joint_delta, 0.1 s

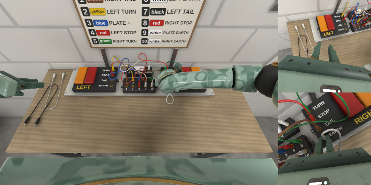R joints 72 27 -106 96 58 -90 135, 506 -152 56, 52 -20 -83, -35 -94 1, 11. L joints 11 107 -37 126 -108 22 -173, 396 393 219, 56 -26 -78, -43 -90 -1, 26. Torso joints 431. Base. Head 0 57. Camera 108 0 605, 54 0 -84, 0 -100 0

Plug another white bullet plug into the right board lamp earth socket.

R502499500504504491504489 L501501497501499498502500 B500500500
